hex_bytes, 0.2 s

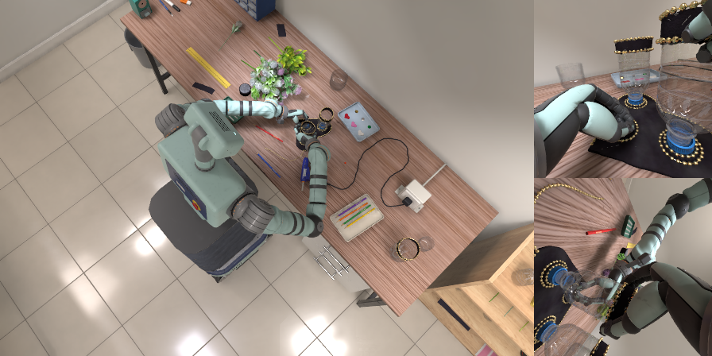R 196 1626 778, 33 56 76, -92 2 39, 62, tips 11 2 104, 17 75 105, 3 79 105. L 199 1728 856, 52 71 -48, -79 19 -58, 0, tips 13 -35 103, 17 -43 104, 4 -47 104. Base. Camera 1753, 1 95 32, 100 -1 0

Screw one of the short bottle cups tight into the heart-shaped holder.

7EC8057EB80080080069D800800800800800800800800800800800800800800800FF18037EC7FB80080080080080D800800800800
